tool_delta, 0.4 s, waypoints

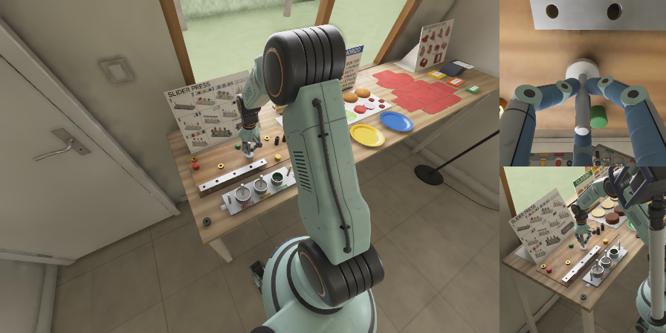R -3 611 533, 0 100 0, -100 0 4, 7, tips 0 -12 146, 10 6 146, -10 6 146. Base. Head -30 55. Camera 670, 0 82 58, 100 0 0

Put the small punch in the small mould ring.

R518483459500500500493t500509496i488493493m512493493 B500500500
